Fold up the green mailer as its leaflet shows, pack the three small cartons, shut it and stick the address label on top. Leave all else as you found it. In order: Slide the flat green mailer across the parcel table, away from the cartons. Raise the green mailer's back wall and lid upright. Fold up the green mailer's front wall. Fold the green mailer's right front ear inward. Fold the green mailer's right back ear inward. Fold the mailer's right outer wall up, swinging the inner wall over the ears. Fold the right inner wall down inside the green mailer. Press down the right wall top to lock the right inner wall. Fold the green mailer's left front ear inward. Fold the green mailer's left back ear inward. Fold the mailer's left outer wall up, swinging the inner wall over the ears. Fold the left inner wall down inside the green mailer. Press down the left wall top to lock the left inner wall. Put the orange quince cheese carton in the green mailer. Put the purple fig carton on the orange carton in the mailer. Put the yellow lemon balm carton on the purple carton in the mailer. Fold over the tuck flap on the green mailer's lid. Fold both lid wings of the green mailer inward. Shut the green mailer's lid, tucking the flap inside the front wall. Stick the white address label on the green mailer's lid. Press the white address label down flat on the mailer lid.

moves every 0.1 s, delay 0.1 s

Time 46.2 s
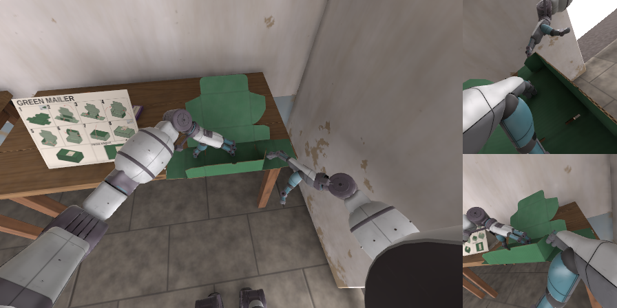C555 R537674344419557485481499598119t521455630i529660630m506661632e628632222 L480682378501600507400502492119t522527644i530358645m506357647e400630278

R473497495499488500500 Lt500499500
R488498499499494501500 Lt500499500
R506499513498500502500 Lt501500500
R521497529497504503500 Lt503500501m501507503
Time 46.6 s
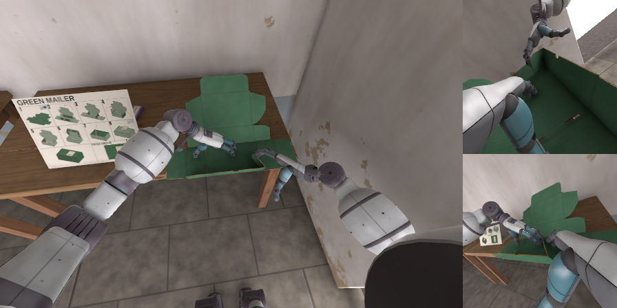C555 R531673344421556476471500596119t521455630i530661630m506661632e628633229 L480682378501600507400502492119t522526644i530358645m506357646e400630279

R530493540493505501500i500499500 Lt504500501
R533489543487505498500i500499501
R532486543483504495500
R531485542482504493500 Lt502499500
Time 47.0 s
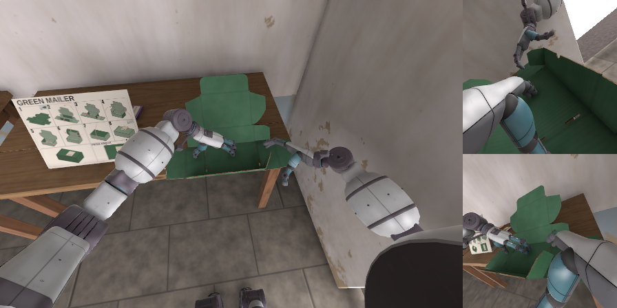C555 R544668359420553473478516596119t521455630i530660630m506661632e632629243 L480682378501600507400501492119t523527644i530358645m506357646e400629279

R529487544482504493500
R527489547482503493500 Lt501499500
R517498550486502495500
R504509554493502497500 Lt501500500
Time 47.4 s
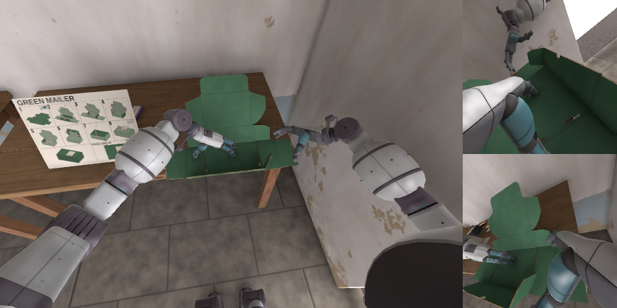C555 R554664378423551463484540590119t521455630i530660630m506661632e634621265 L480682378501600507400501492119t523527644i530358645m506357646e400629279

R485516543498501498500
R467513525 Lt500500501
R463504504 Lm501506503
R474495487
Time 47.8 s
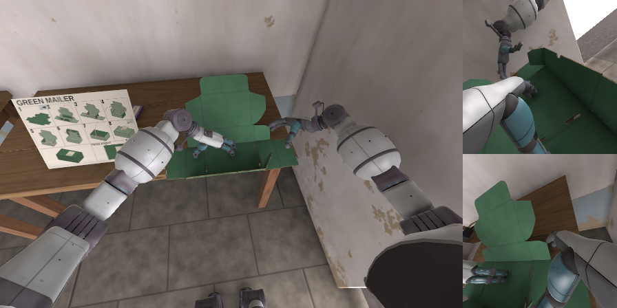C555 R545669389423552462485543589119t521455630i530660630m506661632e624625276 L480682378501600506400502492119t523528644i530358645m506357646e400630279

R491489476502500500500 Lt500499500
R501490469504499501500
R502494466506499502500 Lt500499500
R499497465507499504500i500498501 Lt499499500
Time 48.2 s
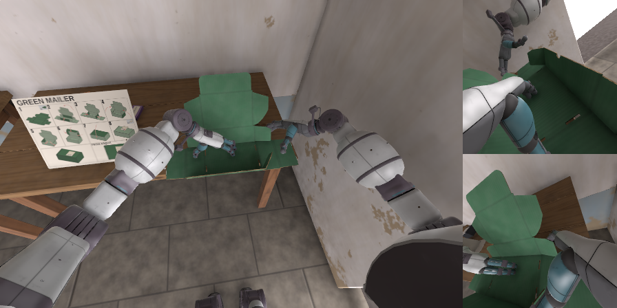C555 R543664378423553465484538591119t521455630i530661630m506661632e630624266 L480682378501600506400501492119t523527644i530358645m506357646e400630279

R491498467507498504500
R483497472506496503500
R475496483506493502500
R468499495506490501500i501498501 Lm501506503
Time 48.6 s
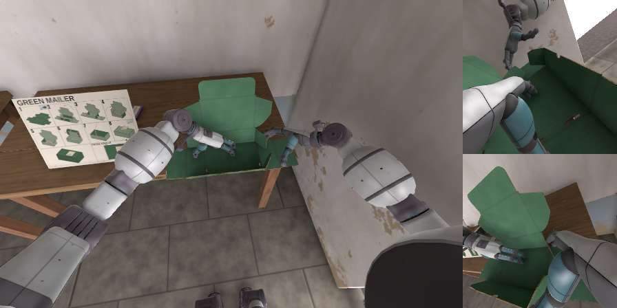C555 R537663366423554467479528594119t521455630i529660630m506661632e632626256 L480682378501600507400501492119t522527644i530358645m506357647e400630279

R466504508506489500500
R468509518504490500500 Lt499500500
R477509518502493500500
R488506510
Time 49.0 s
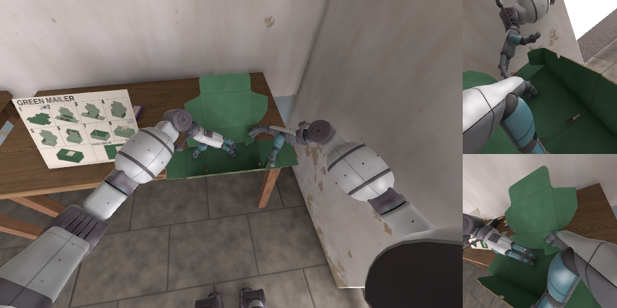C555 R525665370427556460467522592119t521455630i530659631m506661632e623630265 L480682378501600506400502492119t522527644i530358645m506357646e400630279

hold
Ri500501500
Rm500499500
hold
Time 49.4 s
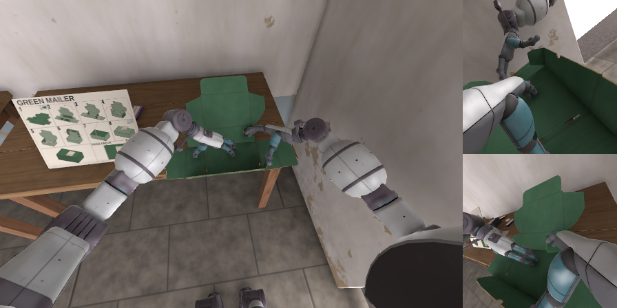C555 R524665371428556460466522592119t521455630i530659631m506661632e622631266 L480682378501600507400501492119t522527644i530358645m506357647e400630279

hold
R500503501
hold
R500503501m499501499
